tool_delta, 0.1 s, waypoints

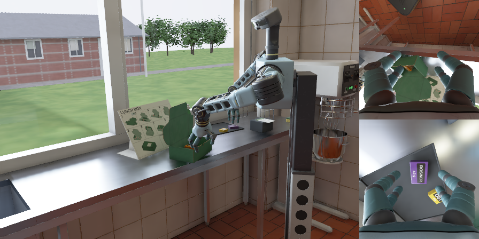R 369 558 2231, 0 100 0, 14 0 -99, 72, tips 19 -44 131, 19 45 131, -19 44 131, -19 -45 131. L 88 461 1405, 2 88 47, -85 26 -46, 70, tips 19 43 131, 19 -43 131, -19 -43 131, -19 43 131. Base. Camera 1553, -1 24 97, 100 4 0

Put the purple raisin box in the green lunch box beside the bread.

R499502538500500500491t500505500i500496500m500495500r500504500 L500500500500500501501t500500500i500500500m500500500r500500500 B500500500
